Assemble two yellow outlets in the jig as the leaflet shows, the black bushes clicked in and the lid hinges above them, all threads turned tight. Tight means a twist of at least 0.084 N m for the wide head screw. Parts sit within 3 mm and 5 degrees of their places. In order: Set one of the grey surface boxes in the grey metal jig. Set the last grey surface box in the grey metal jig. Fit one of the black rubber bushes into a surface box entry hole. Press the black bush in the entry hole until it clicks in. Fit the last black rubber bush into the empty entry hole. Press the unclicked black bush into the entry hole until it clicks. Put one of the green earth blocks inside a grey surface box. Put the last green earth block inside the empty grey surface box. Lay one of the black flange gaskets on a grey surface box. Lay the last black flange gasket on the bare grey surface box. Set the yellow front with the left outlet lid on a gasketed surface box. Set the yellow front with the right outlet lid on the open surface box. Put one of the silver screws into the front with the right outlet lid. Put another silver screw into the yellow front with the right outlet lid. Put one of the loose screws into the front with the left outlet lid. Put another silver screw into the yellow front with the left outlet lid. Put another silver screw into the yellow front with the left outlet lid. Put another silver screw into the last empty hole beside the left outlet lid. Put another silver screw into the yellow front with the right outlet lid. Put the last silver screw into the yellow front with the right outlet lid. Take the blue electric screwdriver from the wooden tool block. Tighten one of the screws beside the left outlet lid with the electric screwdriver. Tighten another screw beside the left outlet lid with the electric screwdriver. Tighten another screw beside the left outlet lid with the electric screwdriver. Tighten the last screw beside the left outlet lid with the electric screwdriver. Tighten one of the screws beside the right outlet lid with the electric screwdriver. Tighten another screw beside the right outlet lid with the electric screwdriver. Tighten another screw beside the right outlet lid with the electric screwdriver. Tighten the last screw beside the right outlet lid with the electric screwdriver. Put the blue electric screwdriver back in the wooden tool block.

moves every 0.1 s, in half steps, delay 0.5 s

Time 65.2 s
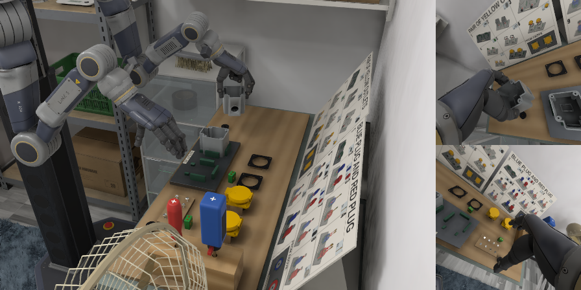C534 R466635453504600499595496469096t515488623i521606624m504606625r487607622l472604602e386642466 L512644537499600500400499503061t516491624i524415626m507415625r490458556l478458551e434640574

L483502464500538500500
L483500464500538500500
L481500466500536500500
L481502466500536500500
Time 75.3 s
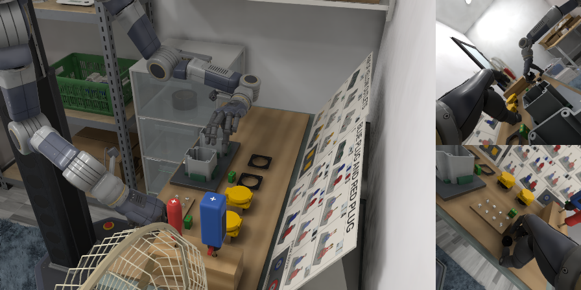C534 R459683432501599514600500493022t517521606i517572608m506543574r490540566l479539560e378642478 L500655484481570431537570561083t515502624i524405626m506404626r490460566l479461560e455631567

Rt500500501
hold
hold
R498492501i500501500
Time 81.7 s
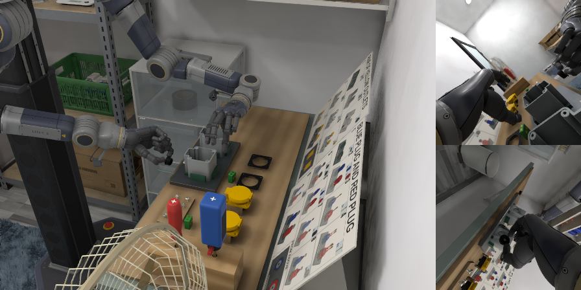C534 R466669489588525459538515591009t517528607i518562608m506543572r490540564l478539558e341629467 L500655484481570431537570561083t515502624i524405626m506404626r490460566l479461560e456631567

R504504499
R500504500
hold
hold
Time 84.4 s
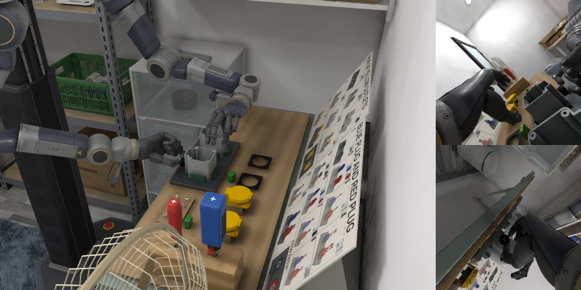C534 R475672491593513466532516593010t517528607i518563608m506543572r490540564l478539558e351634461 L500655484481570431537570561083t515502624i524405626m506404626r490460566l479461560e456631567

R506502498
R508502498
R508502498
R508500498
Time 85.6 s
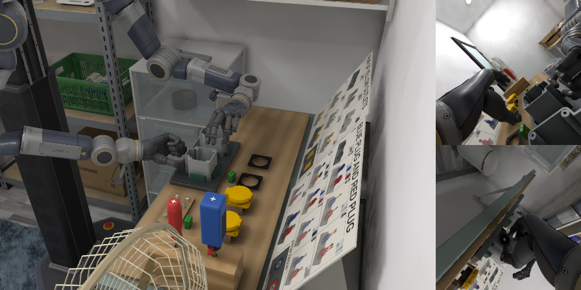C534 R478672490593513467531516594010t517528607i518563608m506543572r490540564l478539558e354635459 L500655484481570431537570561083t515502624i524405626m506404626r490460566l479461560e456631567

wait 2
Ri500499500 L492488500515498495500t500497501m500501500
Rt500501500i500499500 L483476499529496493500t500490501i499504501m500504500r500500498l500499498
Rt500498500i500502500 L479476498535494491500t500496500i499501500m500501499r499500500l500500499
Rt500496501i500503500 L479482498535494491500t500489500i499505500m500505499r500500498l500500498
Rt499495500i499505500 L480488498535494491500t499505499i500499499m500499500r500500501l500500501
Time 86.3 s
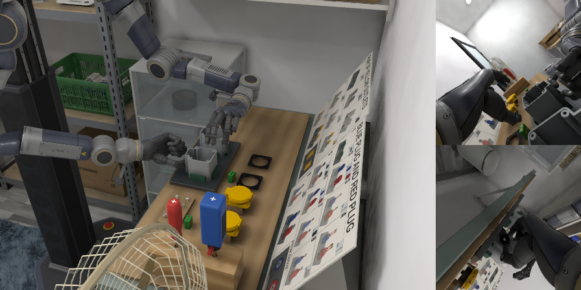C534 R478672490593513467531516594010t517528607i518563608m506543572r490540564l478539558e354635459 L500655484481570431537570561083t515502624i524405626m506404626r490460566l479461560e456631567

Rt500498499i499505499m500500501r500500501 L480494498536494493500e512492507
Rl500500501 L479500498536494493500
R496502501m500500501r500500502 L480508498536494493500
R490502503m500500501 L480520496534494494500
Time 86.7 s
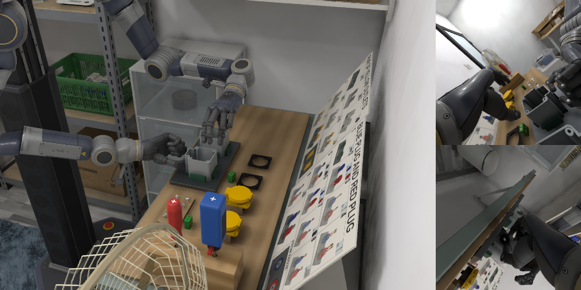C534 R479672490593513467531516594013t517526607i518565608m506543572r490540564l478539558e354635459 L496650484488586450538550578072t516495625i523408626m506407625r490460565l479461559e453633570

R487502504 L480534496534494494500
R489500504l501500500 L482550497530494495500
R493500504 L485560498524496497500
L492554500514498498500
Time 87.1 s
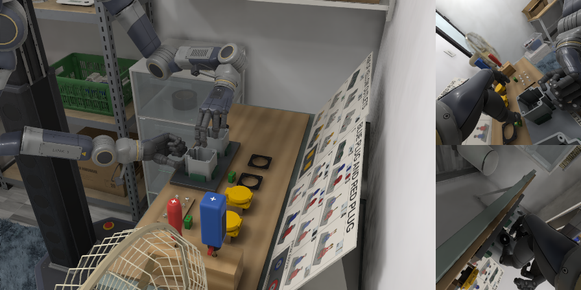C534 R478672490593513467531516594017t517524606i517569607m506543573r490540565l478539559e354635459 L493650485495597475536525590079t515500624i523406625m506406625r490460566l479461560e456631570

L496540501
L498524501
L498514501
hold
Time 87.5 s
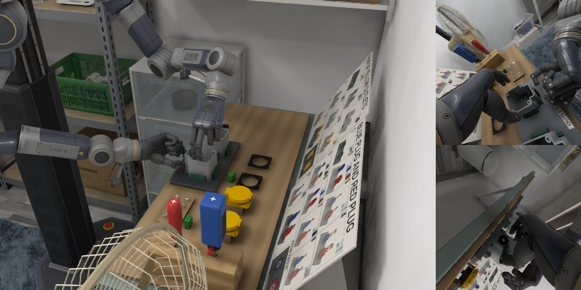C534 R476672490593513467531516594017t517524606i517570607m506543574r490540566l479539559e352634459 L489661485499600498533502595079t515500624i523406625m506406625r490460566l478461560e456631568

L498502501
hold
hold
Rt500505500i500495500 Lt500491500i500509500m500508500
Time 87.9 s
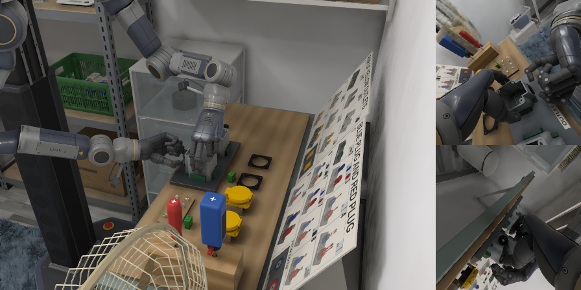C534 R476672490593513467531516594017t517524606i517570607m506543574r490540566l479539559e352634459 L489667485500600500532500595079t515500624i523406625m506406625r490460566l478461560e455631568

Lt500488500i500512500m500512500
Ri500495500 Lt500493500i500505500m500507500
Ri500495500 Lt501488500i500505500m500505499r500500499l500500499
Rt500501500i500495500 Lt502469495i499514499m500513497r500500497l500500497
Rt501502500i501495500 Lt504452487i498524497m500522495l501500497
Rt501503500i501495500 Lt504450485i498526496m499523494r500500497
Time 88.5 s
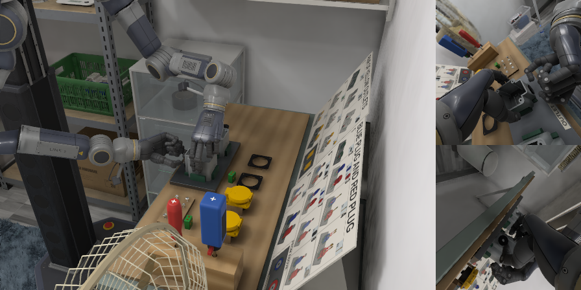C534 R476672490593513467531516594012t517527606i517566608m506543574r490540566l479539559e352634459 L489667485500600500532500595065t515493624i523414625m506413626r490460566l478461560e455632568

Rt500504500 Li498527496m499525494r500500497l501499498
Rt500504500i500497500 Lt503457488i499524496m499522495l501499498
Rt500504500 Lt503464492i499519498m500518497r500500497l500500498
Rt500503500 Lt502473495i499515499m500513498l500500498
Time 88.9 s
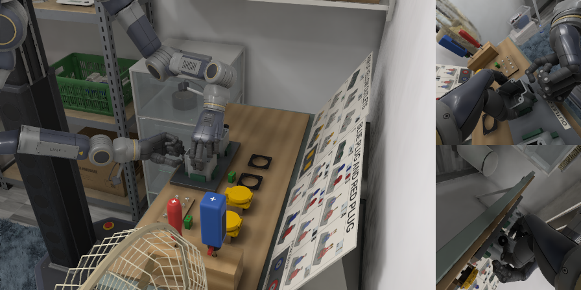C534 R476672491593513467531516594006t518530606i518560608m506543574r490540566l479539559e352634459 L489667485500600500532500595060t515490624i523415625m507415625r490460563l479461557e455632568

Rt500503500 Lt501481498i500510500m500509499r500499497l500500498
Rt500502498i501496498r500500499 Lt501486499i500508500m500507499l500499498
Rt500501500i500499500r499500500 Lt500489499i500506499m500505499r500499498l500499498
Rt500502498i500496498m500500499r500500499 Lt500488499i499507499r500499498
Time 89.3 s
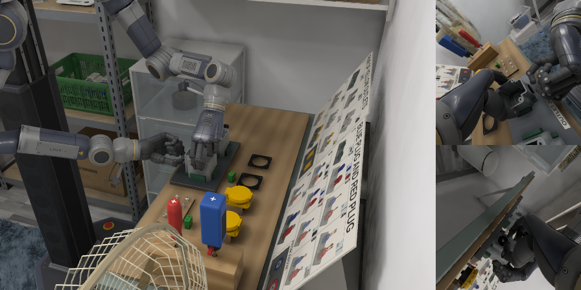C534 R476672490593513467531516594000t518535607i519557608m506543574r490540566l479539559e352634459 L489667485500600500532500595060t515490625i523415625m506415625r490460560l479460555e455632568

Rt500500501i500502501m500501500r500500501 Lt501480498i499510500m500509499r499498499
Ri500502501 Lt502469495i499516499m499514498
Rm500500501 Lt503462492i499519498m499518496
R500506500 Ll500499500
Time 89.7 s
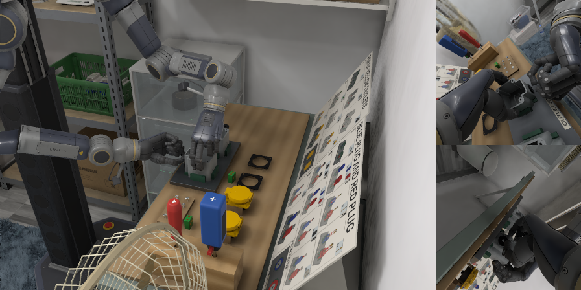C534 R476672490593513467531516594000t518537606i519554607m506543574r490540566l479539559e352634459 L489667485500600500532500595061t515492624i524415625m507415625r490459557l478459552e455632568

R502512499 Lt503464493
R504512499 Lt502466494i499517498m500516497
R504508499 L498502501t502470495i499515499m500514498r500499499
R504504501 L498504501t502474496i499513499m500511498l500500499
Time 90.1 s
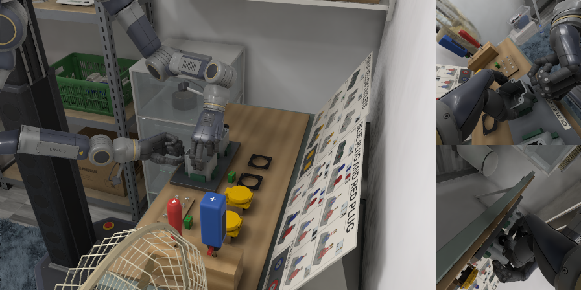C534 R476672490593513467531516594000t518537607i519556608m506544574r490540567l479539559e352634459 L489667485500600500532500595060t515491624i524416625m506416625r490457556l478459551e455632568

R506502500 Lt502477497i499511499m500510498
R506502498 L498506501t501479498m500509499
R505500496 L498508501t501480498i499510499
R507500496 L498510501
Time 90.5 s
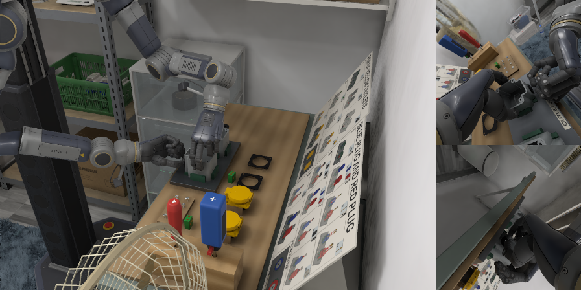C534 R477674490593513467531516594000t518537607i519556608m506543574r490540567l479539559e353635459 L489667485500600500532500595060t515491624i524416625m507416625r489457556l478458551e455632568

R511502496i499500500 L499512502t502475497i499512499m499511498
R515502495 L497514503t502470496i499515499m499513498
R517500493 Lt503468495i499516499m499514498
R519500492t500499501 L496514501
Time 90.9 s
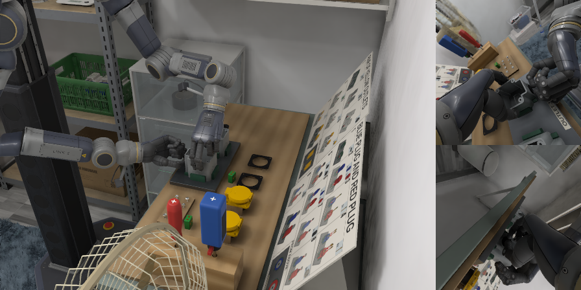C534 R478674490593513467531516594000t518538606i519556608m506543574r490540567l479539559e354635459 L489667485500600499532501595061t515491624i524416625m507416625r490457556l478458551e455632568

R522500491t500502500i500497500m500500499r500500498l500500499
R524500490t501506498i501494498m500500497r500500497l500500497 L494514502
R526500490t502509497i502491496r500500497
R528498487t501507498m500500497r500500497l501501497
